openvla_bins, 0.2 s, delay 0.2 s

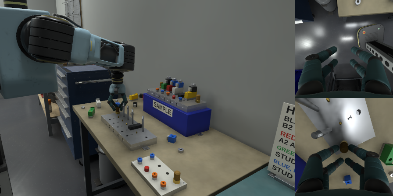R -158 50 1083, -3 95 30, -100 -1 -7, 20, tips 18 -18 130, 19 18 131, -19 9 128, -19 -8 128. L -556 -104 1144, -3 95 30, 46 28 -84, 32, tips 19 24 131, 19 -24 131, -19 -24 131, -19 24 131. Base. Camera 1288, 2 -95 -30

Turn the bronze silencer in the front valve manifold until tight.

124 130 123 132 40 100 38 128 128 128 128 128 128 128 128 128 128 128 128 128 128 128 128 128 128 73 128 128 128 128 128 128 128 128 128 128 128 128 128 128 128
